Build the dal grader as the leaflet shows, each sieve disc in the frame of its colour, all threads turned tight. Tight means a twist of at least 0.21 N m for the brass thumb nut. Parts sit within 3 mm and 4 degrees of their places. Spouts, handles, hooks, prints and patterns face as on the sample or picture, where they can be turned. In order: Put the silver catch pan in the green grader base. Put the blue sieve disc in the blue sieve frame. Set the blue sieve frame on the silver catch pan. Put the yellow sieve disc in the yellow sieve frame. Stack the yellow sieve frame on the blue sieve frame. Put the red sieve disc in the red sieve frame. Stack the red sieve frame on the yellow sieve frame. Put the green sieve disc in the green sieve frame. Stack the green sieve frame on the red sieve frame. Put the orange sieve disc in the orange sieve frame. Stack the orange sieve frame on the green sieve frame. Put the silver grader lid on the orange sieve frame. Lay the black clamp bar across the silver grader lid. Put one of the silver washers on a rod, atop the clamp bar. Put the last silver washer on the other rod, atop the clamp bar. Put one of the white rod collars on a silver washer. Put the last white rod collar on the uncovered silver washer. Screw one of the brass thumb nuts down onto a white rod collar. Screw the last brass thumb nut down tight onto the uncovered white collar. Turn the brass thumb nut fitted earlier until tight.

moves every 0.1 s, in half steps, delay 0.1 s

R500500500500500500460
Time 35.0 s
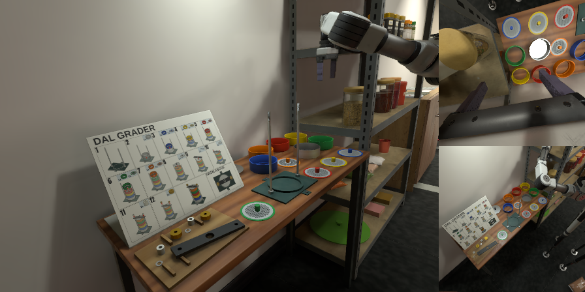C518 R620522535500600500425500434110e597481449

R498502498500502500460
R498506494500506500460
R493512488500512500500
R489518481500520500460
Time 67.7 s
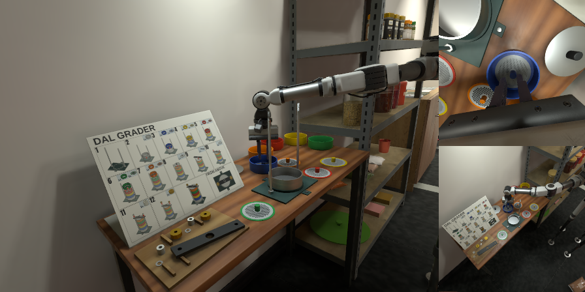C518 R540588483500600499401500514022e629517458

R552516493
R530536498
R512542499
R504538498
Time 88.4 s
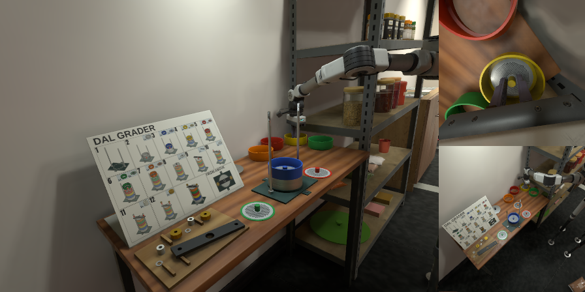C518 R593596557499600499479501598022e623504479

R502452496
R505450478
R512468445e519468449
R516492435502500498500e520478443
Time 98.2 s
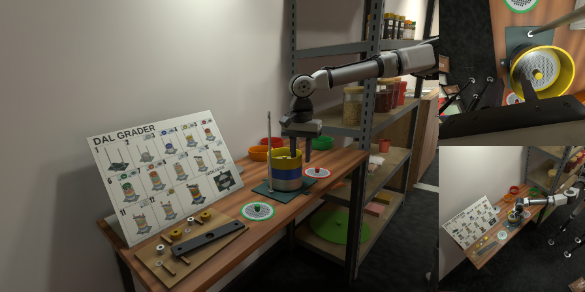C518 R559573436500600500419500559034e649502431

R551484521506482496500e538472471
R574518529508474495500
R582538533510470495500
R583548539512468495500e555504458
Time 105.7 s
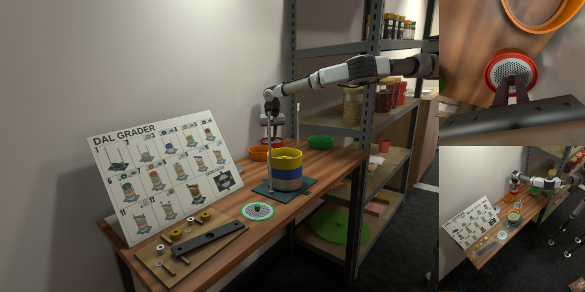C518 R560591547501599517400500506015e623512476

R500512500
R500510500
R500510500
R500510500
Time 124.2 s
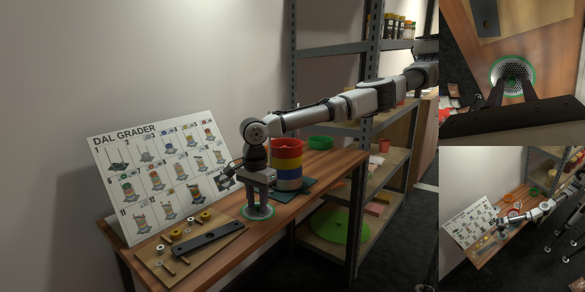C518 R519599409500600500434500575034e607527424

R500500500500500500466
hold
hold
hold
hold
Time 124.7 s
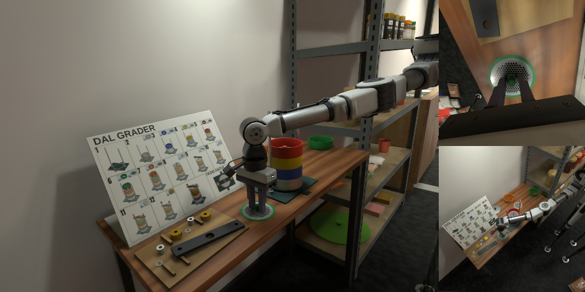C518 R519599409500600500434500575015e607527424

hold
R500498500
R500488500
R500474500
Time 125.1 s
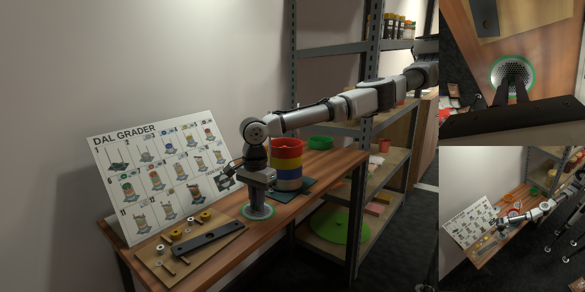C518 R519598409500600500434500575015e607526424

R500450500
R500428500e507458484
R500410500e509448483
R500398500e505446488
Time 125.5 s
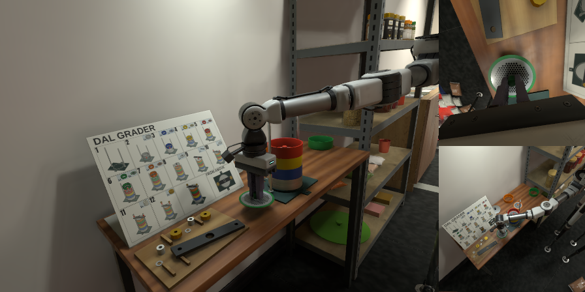C518 R519584409500600500434500575015e608518420

R500392500e506446498
R500390500e502444504
R502394502e503448508
R504394504500500500500e499448510
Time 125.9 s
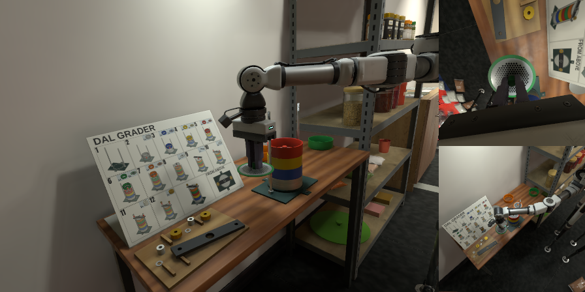C518 R519560409500600500434500575015e609506420

R508394505e503448510
R512392507e509446507
R523396513e518448493
R535404518e530450476
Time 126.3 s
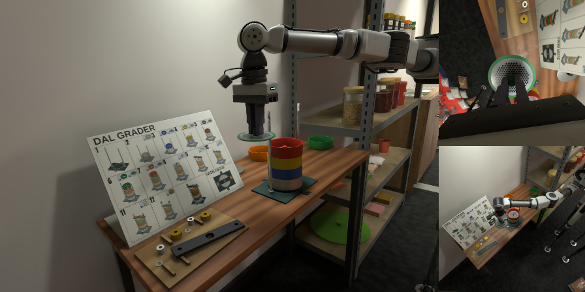C518 R522537411500600500434500575015e611495421

R554422527e553456450
R571446539e568462435
R582472551
R584494563
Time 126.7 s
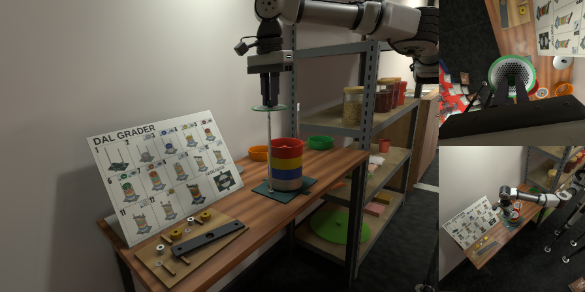C518 R536525418499600499434500575015e624487408

R579504573e557492454
R573506579e548492467
R568504586e535492478
R566504588e525492486
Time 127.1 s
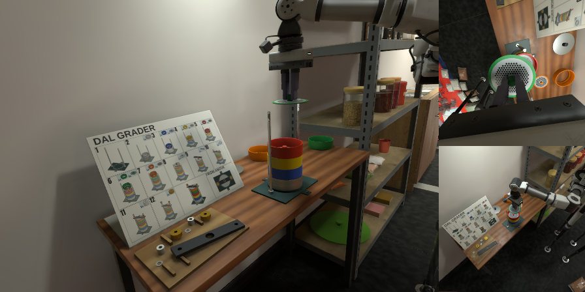C518 R553525435499600499434500575015e635485400

R564506590e518492493
R560506590e510490497
R558504592e504488502
R558504592e498488506
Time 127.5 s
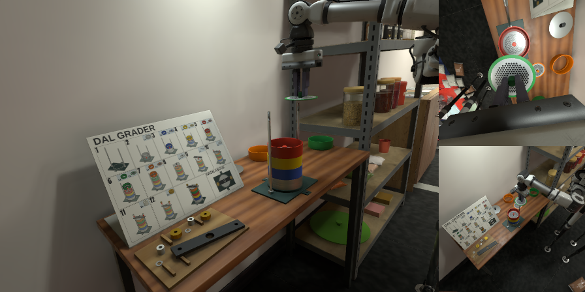C518 R567526454500600499434501575015e637482400

R558504592e493488511
R556502595e487484517
R556502595502500500500
R556504595e463514520
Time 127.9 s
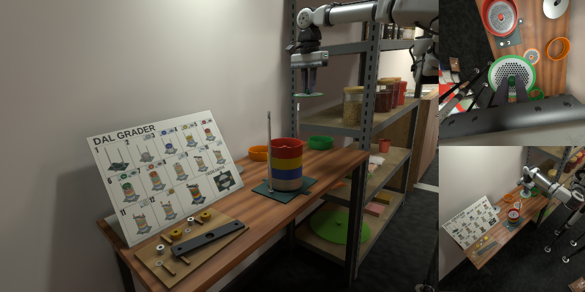C518 R580527474500600499434500575015e635479403

R554504595
R552504595
R554502595e455498543
R556502593e447508550
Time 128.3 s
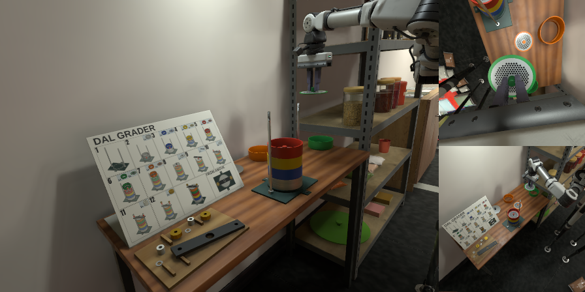C518 R592528494500600499434500575015e625480411

R554508593e450500555
R552514593e446506564
R552524591e440520570
R550536587e448514570
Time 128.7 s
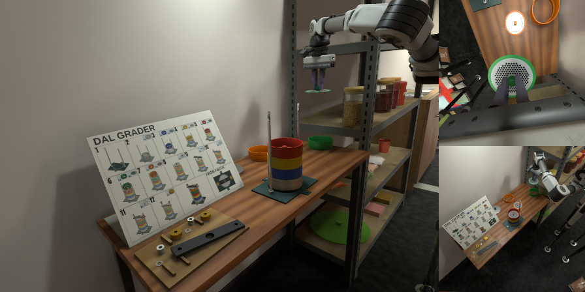C518 R604531514500600499434500575015e613482425

R547552579e458506567
R543566571e464508564
R534580558e468520556
R525592544e471530546
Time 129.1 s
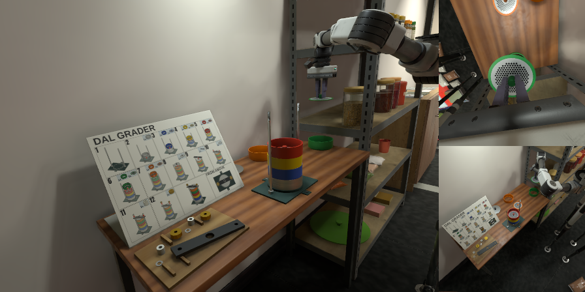C518 R613545529500600499434501575015e605484439

R518598531e474536536
R513602521e476544528
R505606510e479550519
R500606504e483550513
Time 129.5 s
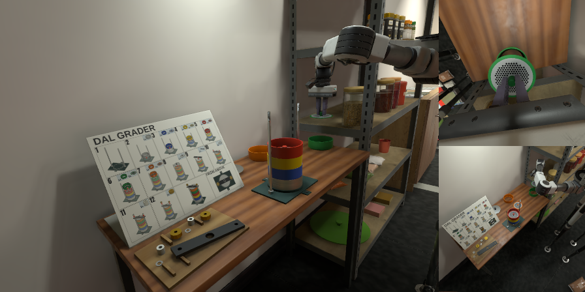C518 R616567534501600500434501575015e599494446

R500594500e487546511
R500578498e491540509
R500554498e494528506
R500534500e496518502
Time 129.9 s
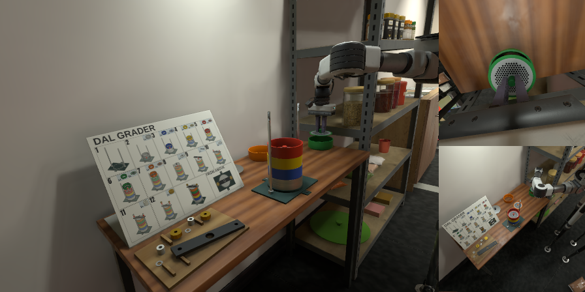C518 R616584534501600500434501575015e597502448

R500516500e498510502
hold
hold
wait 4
R500502500
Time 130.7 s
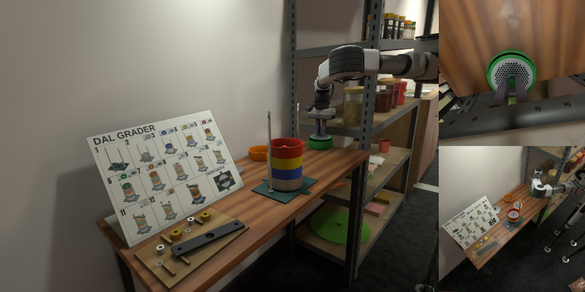C518 R616586534501600500434500575015e597504449

R500506498
R500510498
R500510498
R500510500
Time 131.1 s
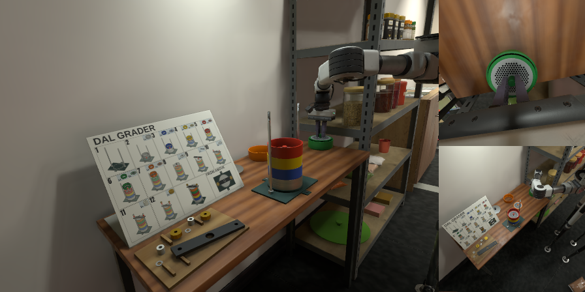C518 R616588534500600500434500575015e597505448

R500510500
R500512500
R500512500
R500510500
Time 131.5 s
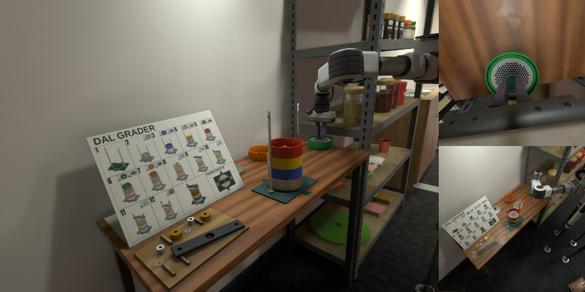C518 R616591534501600500434500575015e596506449

R500510500
R500510500
R500510500
R500510500
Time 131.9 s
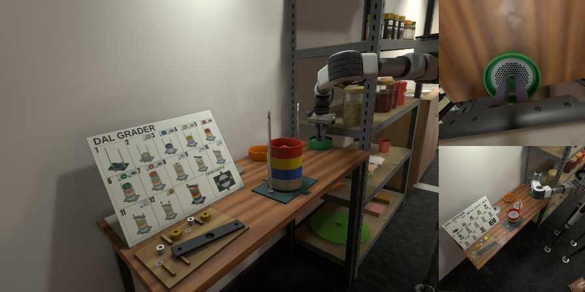C518 R616593534501600500433500575015e596508449

R500512500
R500512500
R502512500
R502510500e501498510
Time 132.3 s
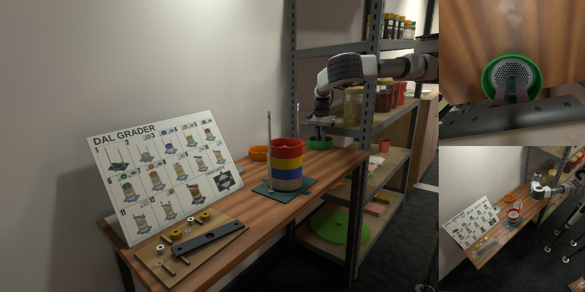C518 R616595534501600500433500575015e596509449

R500510500e498496506
R500506500e500504504
hold
hold
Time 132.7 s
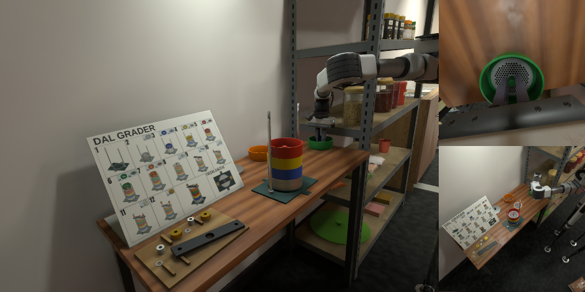C518 R616597534500600500434500575015e596509450

R498500500
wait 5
R500500500500500500510
R500500500500500500507
hold
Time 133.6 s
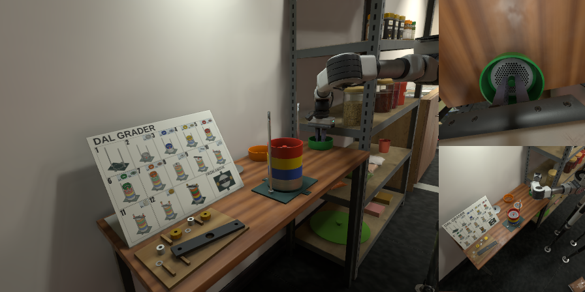C518 R616597534500600500433500575015e596509450

hold
hold
hold
R500496502
R500486502
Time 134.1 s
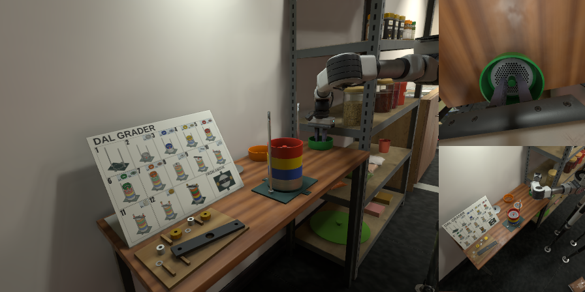C518 R616596534500600500433500575022e596509450

R502470498
R506454494
R517454481e509468479
R537470459e511472461
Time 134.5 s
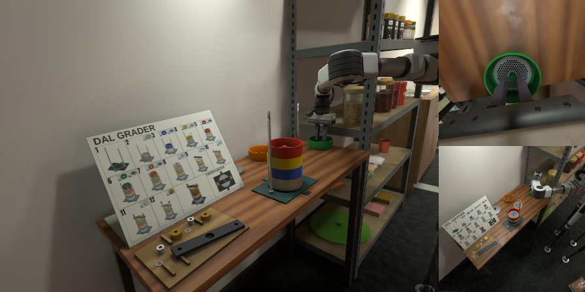C518 R617589533500600500434500575022e597504447

R543496451e511488459
R534520462e506506472
R521534479e501516488
R507540491500500500500e498520500
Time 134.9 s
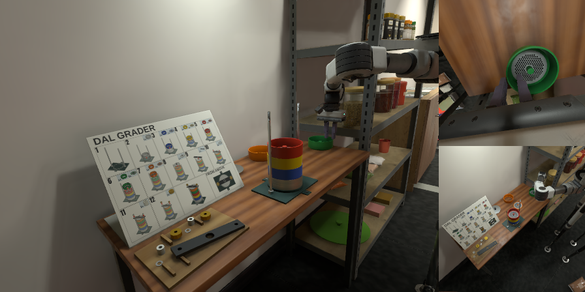C518 R624589524500600500434500575022e599504441

R502536498
R500528502
R500520500
hold
